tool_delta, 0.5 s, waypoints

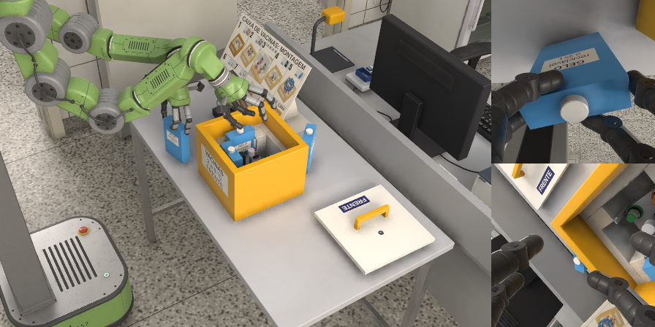R 42 1031 1300, 60 80 3, -77 57 28, 69, tips 18 -31 146, 18 54 146, -18 20 147, -18 -53 147. L -207 1212 1481, -10 99 -8, 45 -3 -89, 47, tips 19 48 146, 18 -16 145, -18 -46 146, -18 14 145. Base. Camera 1355, 1 68 73, 100 -1 0

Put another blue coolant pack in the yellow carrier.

R500500499500500500499t500500500i500500500m500499499r500500500 L480505351491510435486t499486499i501507497m501518498r501494498 B500500500
